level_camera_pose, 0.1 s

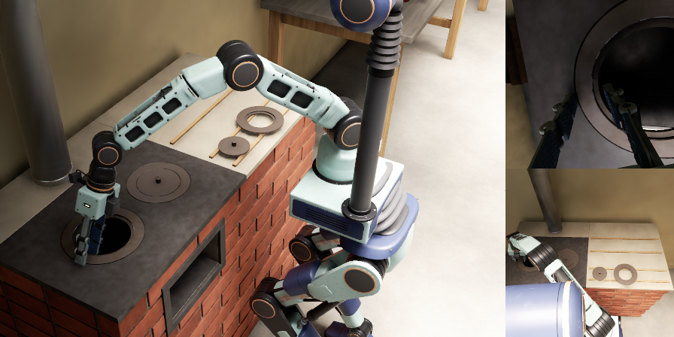R -387 1106 1073, -25 94 -22, 31 29 90, 45. Base. Camera 1923, 1 62 79, 100 -1 0
R403777518475594478531529590045 B500500500

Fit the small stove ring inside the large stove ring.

R404774519
